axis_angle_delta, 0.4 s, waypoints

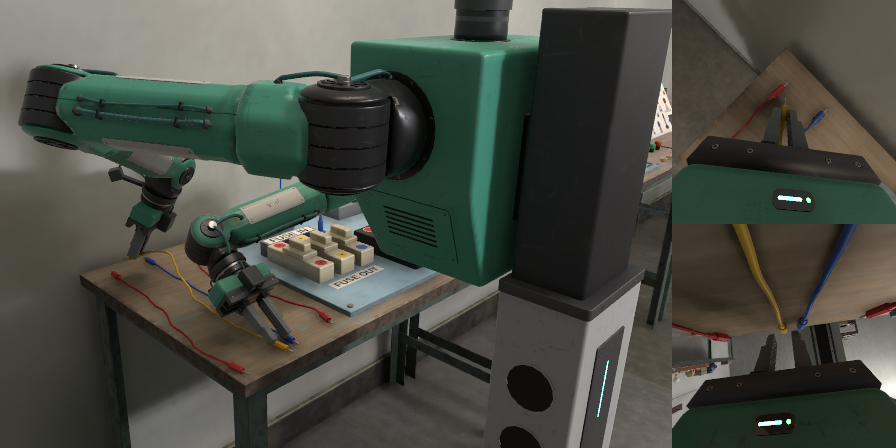R 292 171 16, -80 -6 -59, 8 -100 0, 23. L 704 192 48, 37 24 -90, 56 -83 1, 11. Base. Camera -429 786 558, 65 -68 -34, -72 -69 2

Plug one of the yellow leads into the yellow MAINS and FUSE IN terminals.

right position: -0.1 0.0 -1.7; rotation: 0.43 -0.52 0.73 0.6
left position: 0.0 0.0 0.0; gripper: 0.0
